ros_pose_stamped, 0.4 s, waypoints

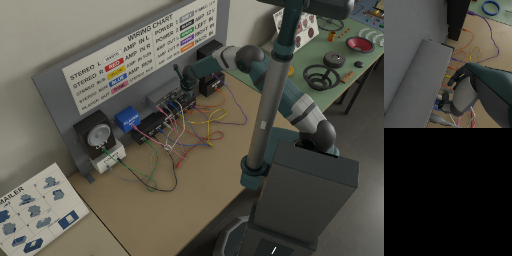R 293 634 197, -34 62 -70, 63 -40 -66, 11, tips 17 29 107, 18 65 108, 6 44 72. Base. Camera -711 147 1326, 60 23 -77, 36 -93 0
pose: {position: {x: 0.2933, y: 0.6339, z: 0.1975}, orientation: {x: -0.838, y: -0.388, z: 0.028, w: 0.383}}
gripper: {position: 0.0108}
thumb: {thumb_x: 0.0173, thumb_y: 0.0289, thumb_z: 0.1068}
index: {index_x: 0.0177, index_y: 0.0655, index_z: 0.1077}
middle: {middle_x: 0.0065, middle_y: 0.0439, middle_z: 0.0721}
base: {forward: 0.0000, left: 0.0000, turn_left: 0.000}

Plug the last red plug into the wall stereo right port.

pose: {position: {x: 0.3064, y: 0.6106, z: 0.2250}, orientation: {x: -0.842, y: -0.378, z: 0.022, w: 0.384}}
gripper: {position: 0.0102}
thumb: {thumb_x: 0.0174, thumb_y: 0.0290, thumb_z: 0.1067}
index: {index_x: 0.0174, index_y: 0.0646, index_z: 0.1077}
middle: {middle_x: 0.0065, middle_y: 0.0439, middle_z: 0.0741}
base: {forward: 0.0001, left: 0.0000, turn_left: 0.000}
